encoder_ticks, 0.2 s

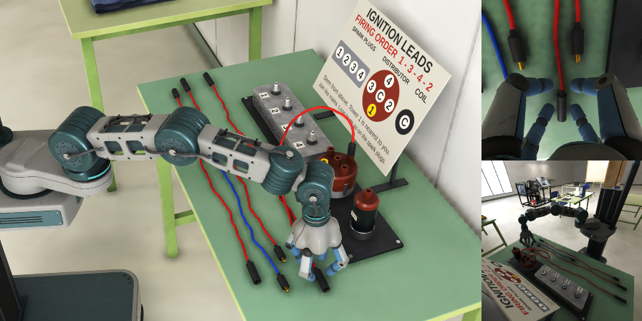R joints 23 2 65 42 -9 69 16, 728 -271 31, 8 2 -100, 84 -53 6, 45, tips 0 -32 158, 32 0 158, 0 32 157, -31 0 158. Torso joints 533. Base. Camera 477 -1246 1204, 6 75 -65, 100 -8 0
2306,2070,2787,2529,1949,2828,2229,45,0,-32,158,32,0,158,0,32,157,-31,0,158,533,0,0,2048

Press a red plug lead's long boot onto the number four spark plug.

2305,2069,2801,2530,1955,2812,2224,45,0,-32,158,32,0,157,0,33,157,-32,0,157,533,0,0,2048
